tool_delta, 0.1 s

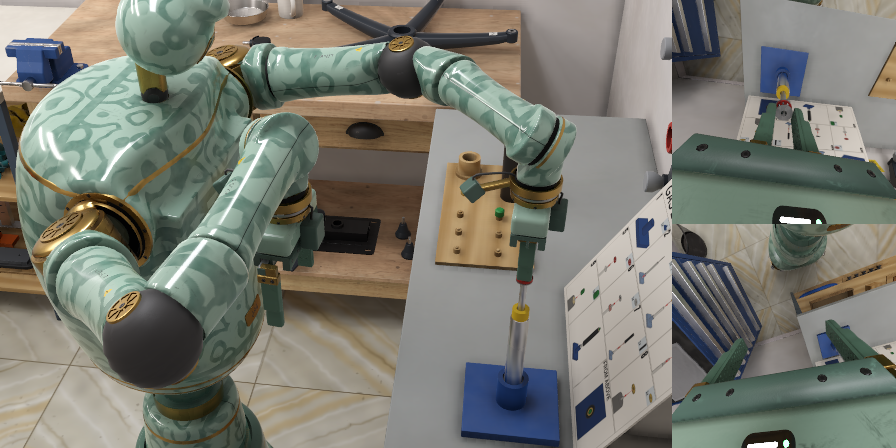R -87 739 867, 0 100 0, 28 0 96, 110. L 239 805 975, 0 100 1, 26 -1 96, 23. Base. Camera 1099, -2 60 80, 100 4 0

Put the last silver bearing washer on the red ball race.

R500500500 L500500508500500500477 B500500500
